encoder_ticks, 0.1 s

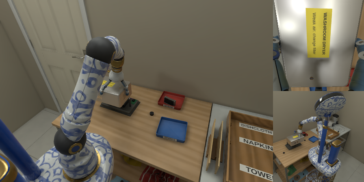R joints 28 31 45 102 -12 53 49, 516 100 220, 2 21 -98, 87 -48 -9, 142, tips 0 -96 136, 79 52 137, -70 41 144. Torso joints 591. Base. Camera -167 -409 828, 71 37 -60, 43 -90 -5
2367,2396,2560,3203,1909,2649,2602,142,0,-96,136,79,52,137,-70,41,144,591,0,0,2048

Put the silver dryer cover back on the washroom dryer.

2345,2438,2542,3130,1897,2676,2594,142,3,-47,147,30,-3,144,-50,31,149,591,0,0,2048
